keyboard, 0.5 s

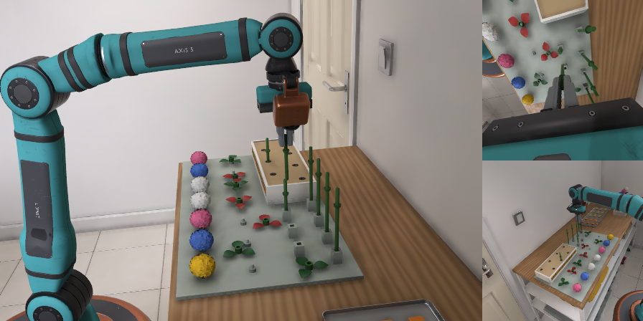R 74 367 972, 1 100 0, 100 -1 9, 7. Camera 595, -3 39 92, 100 7 0

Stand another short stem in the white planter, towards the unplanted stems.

> a13 f11 w114 x3
